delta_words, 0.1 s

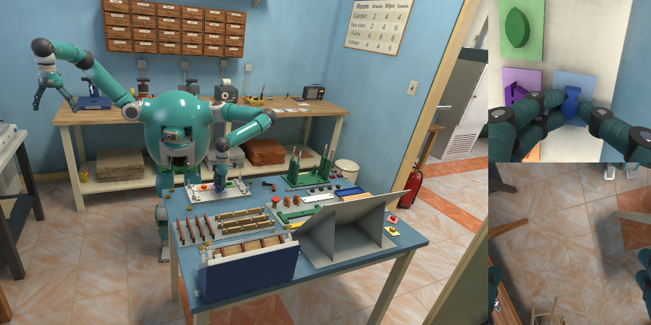R -753 397 1151, 0 100 0, 99 0 17, 126, tips 0 -75 146, 12 74 147, -12 74 147. L -52 754 1198, 0 100 3, 41 3 -91, 10, tips 0 15 145, 12 -13 147, -12 -10 146. Base. Camera 805, 4 45 89, 100 -9 0

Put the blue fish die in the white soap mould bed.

R right 0 L left 3 down 6 away 1 tipaway 1 ccw 4 tipright 1 close 10t500488495i500510496m500508496 B500500500
